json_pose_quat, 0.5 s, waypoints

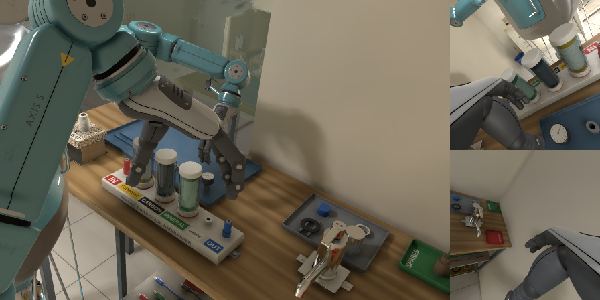R 418 -302 466, 0 0 -100, 100 -1 0, 96, tips 15 -12 123, 21 106 124, 4 106 125. L 482 263 144, 1 -1 -100, 42 91 0, 61, tips 15 -9 124, 24 -85 125, 6 -85 126. Base. Camera 425 -706 771, 8 84 -53, 99 -3 10
{"right": {"position": [0.418, -0.302, 0.466], "rotation": [0.001, 0.710, 0.704, 0.000], "gripper": 0.096, "thumb": [0.015, -0.012, 0.123], "index": [0.021, 0.106, 0.124], "middle": [0.004, 0.106, 0.125]}, "left": {"position": [0.482, 0.263, 0.144], "rotation": [0.005, 0.213, 0.977, -0.003], "gripper": 0.061, "thumb": [0.015, -0.009, 0.124], "index": [0.024, -0.085, 0.125], "middle": [0.006, -0.085, 0.126]}, "base": [0.000, 0.000, 0.000]}

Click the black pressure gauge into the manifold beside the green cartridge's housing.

{"left": {"position": [0.478, 0.279, 0.076], "rotation": [-0.002, 0.256, 0.967, 0.000], "middle": [0.006, -0.084, 0.126]}}
